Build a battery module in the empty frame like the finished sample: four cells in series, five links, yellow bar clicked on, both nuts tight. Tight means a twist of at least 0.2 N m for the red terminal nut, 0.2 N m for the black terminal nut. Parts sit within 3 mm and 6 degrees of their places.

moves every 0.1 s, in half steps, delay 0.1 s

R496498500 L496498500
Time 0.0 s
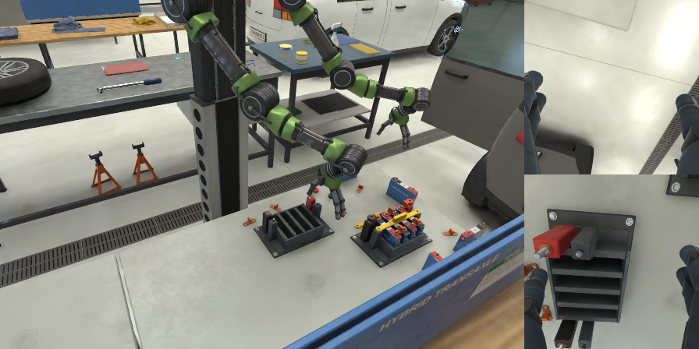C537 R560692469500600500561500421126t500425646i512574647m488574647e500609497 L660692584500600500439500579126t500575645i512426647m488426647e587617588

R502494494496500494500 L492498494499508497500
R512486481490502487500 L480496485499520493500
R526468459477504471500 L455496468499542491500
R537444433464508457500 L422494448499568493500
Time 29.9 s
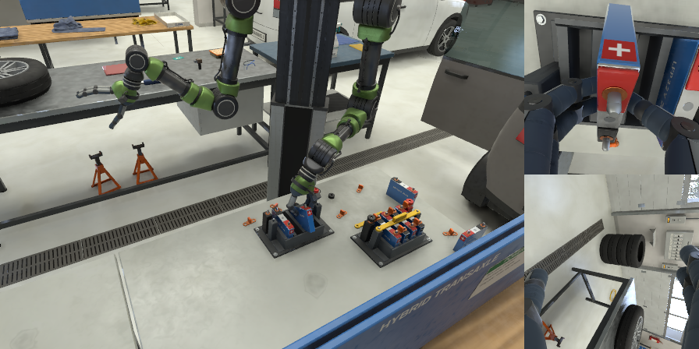C537 R359629516416547473455412485126t500425646i512574647m488574647e467636549 L540702468503600496412501453016t500516644i512483645m488483646e603635548

L504490502500498500500
L504480502502498501500
L504470502504498502500
L503462499512500507500
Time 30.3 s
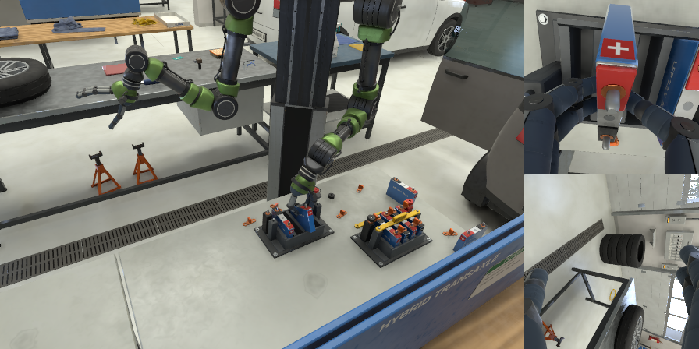C537 R359629515416547473455412485126t500425646i512574647m488574647e466636549 L540700468503600497412501452017t500516644i512483646m488483646e604635549

L503458499521500513500
L503460499532500518500
L503462497537500520500
L503468497539500521500
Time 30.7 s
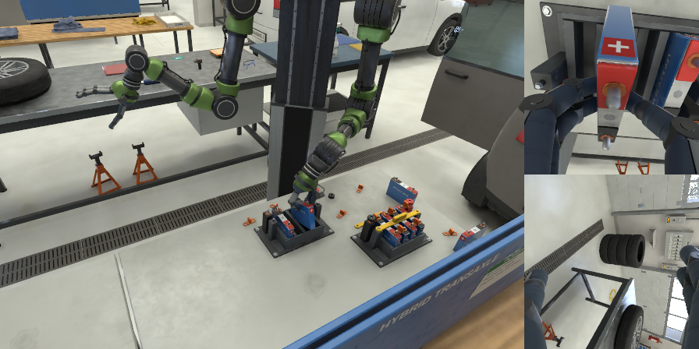C537 R359629516416547473455412485126t500425646i512574647m488574647e466636549 L540695468495599511412501452017t500517644i512483646m488483646e599636546

L504474495539500521500
L506486496537500520500
L505496498534500518500
L504500500525500513500
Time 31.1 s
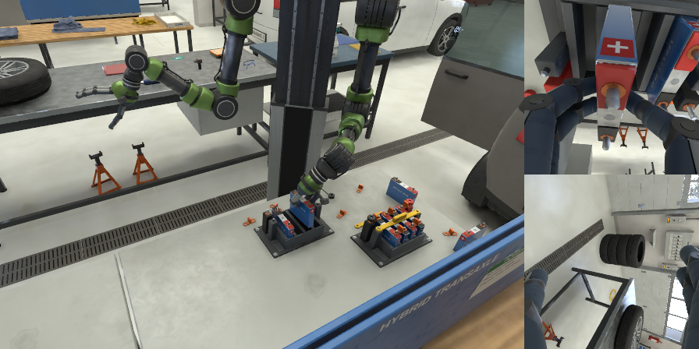C537 R359629515416547473455412485126t500425646i512574647m488574647e466636549 L540692468485594531412501452017t500517644i512483646m488483647e594637540

hold
hold
hold
hold
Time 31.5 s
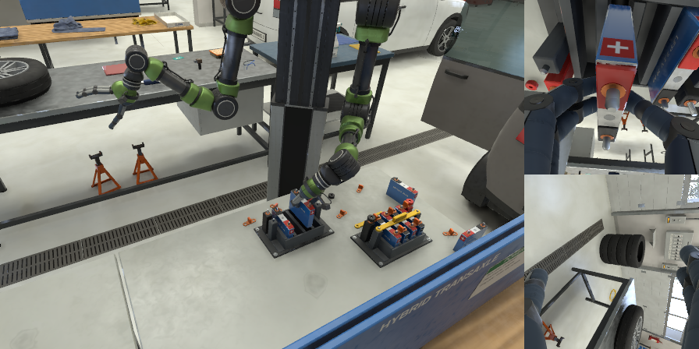C537 R359629516416547473455412485126t500425646i512574647m488574647e467636549 L540693468482591537412502453017t500517644i512483646m488483647e593637538

L502506501499500497500
L502514501499502497500
L502524501499502497500
L502530501
L502542501
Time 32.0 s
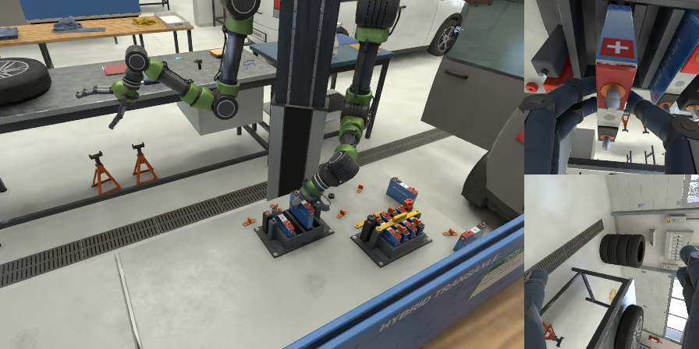C537 R359629516416547473455412485126t500425646i512574647m488574647e467636549 L540695468483591537412503453017t500517644i512483646m488483647e593637537

L502552501
L504556500
L502548501
L504532502
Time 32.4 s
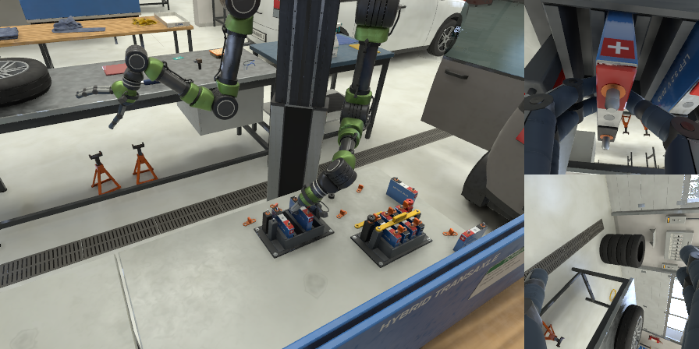C537 R359629516416547473455412485126t500425646i512574647m488574647e466636549 L540703468484591537412503454016t500516644i512483646m488483647e593637536

hold
hold
hold
hold
